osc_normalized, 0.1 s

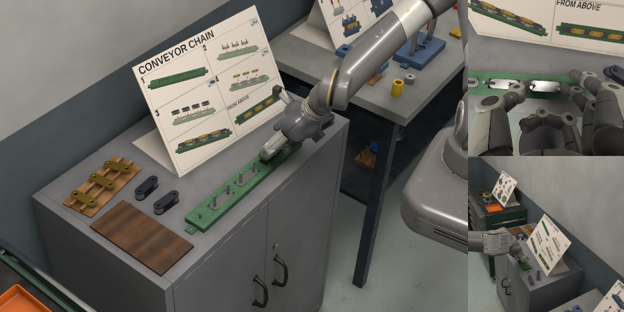R 544 -42 60, 53 -3 -85, -11 -99 -3, 53, tips 0 -41 176, 30 51 178, 0 36 178, -30 -25 119. Base. Camera -52 1139 1210, 39 -63 -67, -85 -52 0

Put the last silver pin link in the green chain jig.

[-0.003, -0.002, -0.026, 0.000, 0.000, 0.000, 0.49, 0.000, 0.000, 0.000, 0.000, 0.000, 0.000, 0.000, 0.000, 0.000, 0.000, 0.000, 0.000, 0.000, 0.000, 0.000]
